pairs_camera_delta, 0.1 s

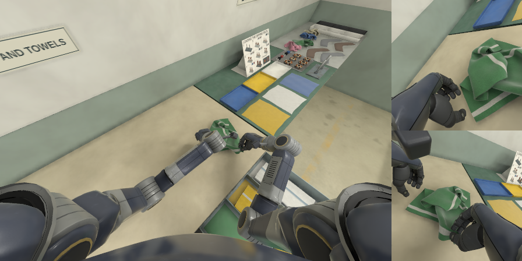R 245 91 694, -28 61 74, -17 -79 59, 1, tips 17 39 123, 20 56 125, 4 55 124, -13 51 122, -28 52 109. L 58 68 725, 0 58 82, 24 79 -56, 31, tips 15 -24 124, 21 -70 125, 4 -70 126, -12 -71 122, -28 -72 109. Base. Head 0 54. Camera 1511, 0 -58 -81

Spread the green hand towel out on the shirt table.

R: position x=+1 y=-1 z=+0 rotation rx=-0.6 ry=-7.1 rz=-0.4 grip=-1 thumb thumb_x=-1 thumb_y=+15 thumb_z=-6 index index_x=+0 index_y=-10 index_z=-4 middle middle_x=+1 middle_y=-3 middle_z=-1 ring ring_x=+0 ring_y=+0 ring_z=+0 little little_x=+0 little_y=+0 little_z=+0 | L: position x=+10 y=+14 z=+3 rotation rx=+0.0 ry=+0.1 rz=+0.2 grip=-1 thumb thumb_x=+0 thumb_y=-1 thumb_z=+0 index index_x=+0 index_y=+0 index_z=+0 middle middle_x=+0 middle_y=+1 middle_z=+0 ring ring_x=+0 ring_y=+0 ring_z=+0 little little_x=+0 little_y=+0 little_z=+0 | base forward=+0 left=+0 turn_left=+0.0 | head pan=+0.1 tilt=+0.0
